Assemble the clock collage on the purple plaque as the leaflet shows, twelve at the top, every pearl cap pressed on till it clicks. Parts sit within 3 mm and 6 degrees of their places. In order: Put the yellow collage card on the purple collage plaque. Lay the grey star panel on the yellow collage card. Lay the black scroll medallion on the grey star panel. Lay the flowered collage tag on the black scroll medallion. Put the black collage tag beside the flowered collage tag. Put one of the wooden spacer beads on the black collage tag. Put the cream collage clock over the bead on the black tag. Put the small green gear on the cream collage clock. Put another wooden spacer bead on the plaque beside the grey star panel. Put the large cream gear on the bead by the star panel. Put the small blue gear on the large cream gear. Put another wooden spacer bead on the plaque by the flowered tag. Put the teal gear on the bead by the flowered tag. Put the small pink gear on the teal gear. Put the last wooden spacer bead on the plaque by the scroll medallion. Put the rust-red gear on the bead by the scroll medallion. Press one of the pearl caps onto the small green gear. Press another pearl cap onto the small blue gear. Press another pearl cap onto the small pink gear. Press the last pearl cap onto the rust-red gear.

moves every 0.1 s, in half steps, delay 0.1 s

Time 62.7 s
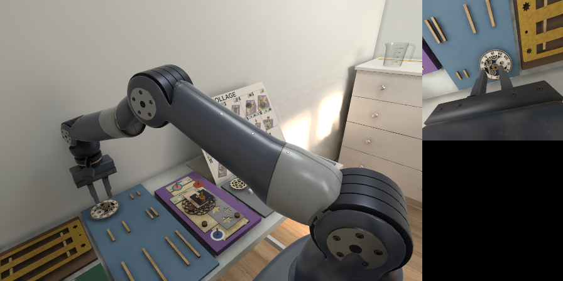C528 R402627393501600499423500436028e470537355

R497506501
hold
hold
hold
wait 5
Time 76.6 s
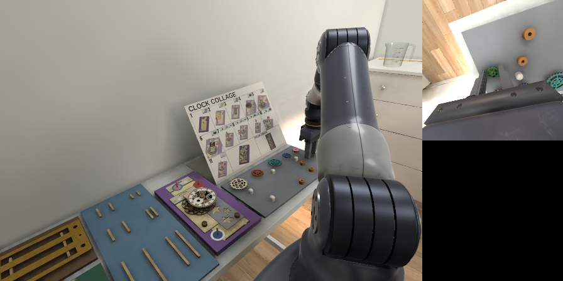C528 R584635454500600500423500436029e566528389

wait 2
R501484498
R499466497
R496442495
R484430491
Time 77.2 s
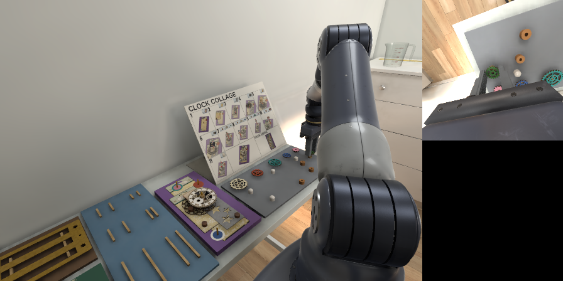C528 R584628454500600500423500436029e565523387

R461444475
R435468461
R416486450
R409494446
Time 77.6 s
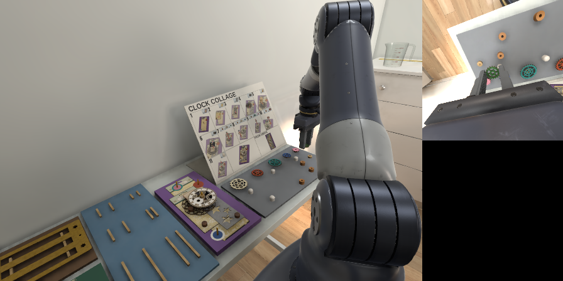C528 R569620445500600500423500436029e557512380

R407498445
R407498445
R407498445
R405498444
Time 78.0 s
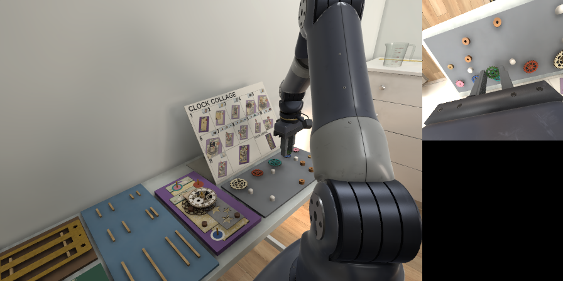C528 R548620433501600500423500436029e547504374

R407498445
R405498444
R405498444
R409500446
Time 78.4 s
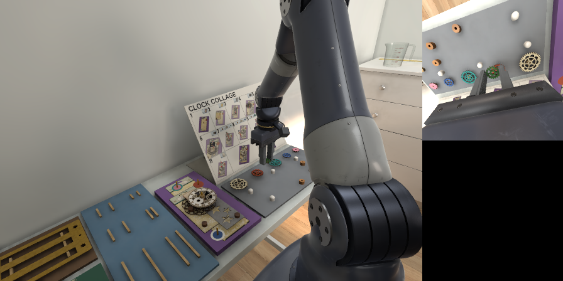C528 R530620422501600500423500436029e537499367

R409500446
R407498445
R407498445
R407498445
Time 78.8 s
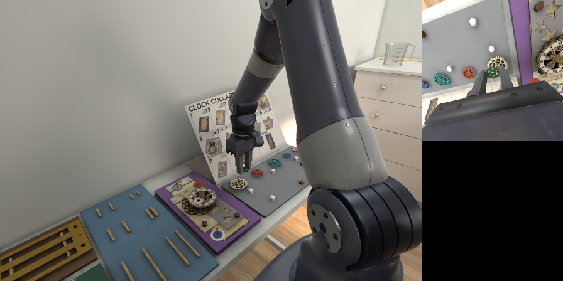C528 R507620409501600500423501436029e527497361

R409500446
R406500442
R411500447
R419500452
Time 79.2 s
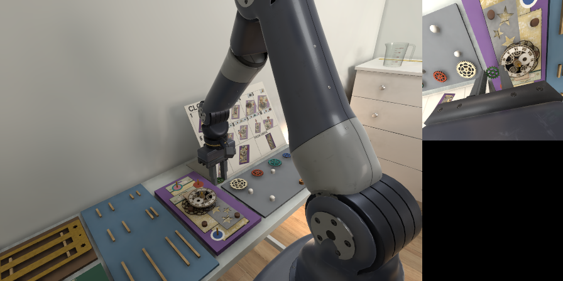C528 R487620397501600500423501436029e517496355

R441504466
R465506480
R484506491
R498502496499500502500
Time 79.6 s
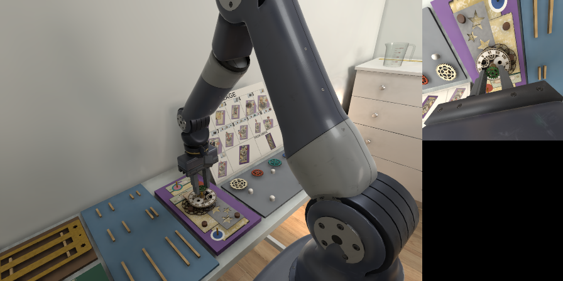C528 R480622393501600500423500436029e512497353

hold
hold
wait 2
R503500502
hold
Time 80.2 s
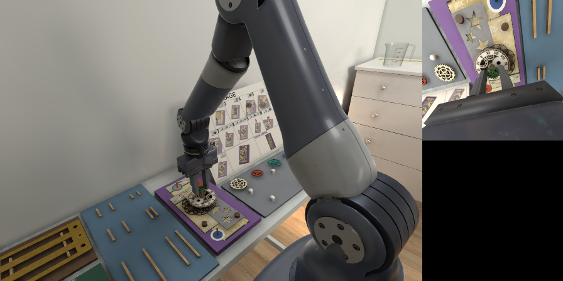C528 R480622393500600499423500436029e512497353

hold
R503498499
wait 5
R501504498
R501508498
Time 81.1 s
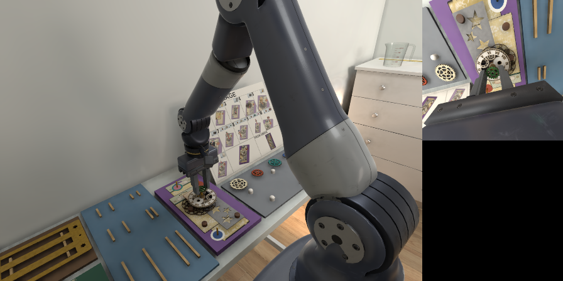C528 R480622393500600499423500436029e512497354

R501510498500498500500
R503508499
R502508501
R502510501
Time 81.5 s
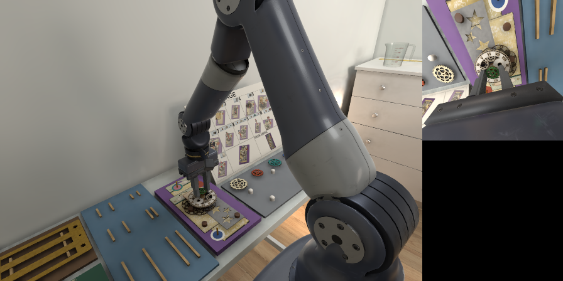C528 R480625393500600499424500435029e511498355

R500510500
R501510498
R501508498
R503504499
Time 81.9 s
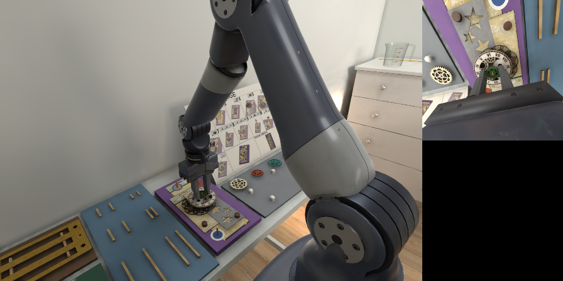C528 R480627393500600499424500436029e510499356

hold
hold
R500500500
hold
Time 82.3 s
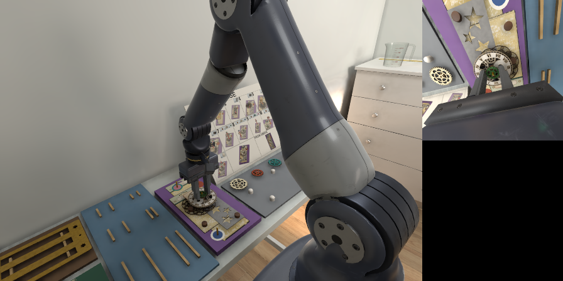C528 R480627393500600499424500436029e510499356

hold
hold
R501500498500500500511
hold
hold
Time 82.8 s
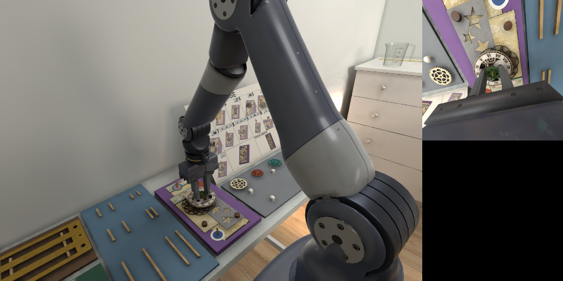C528 R480627393500600499424500436041e510499356

hold
hold
hold
R503488499
R504472500
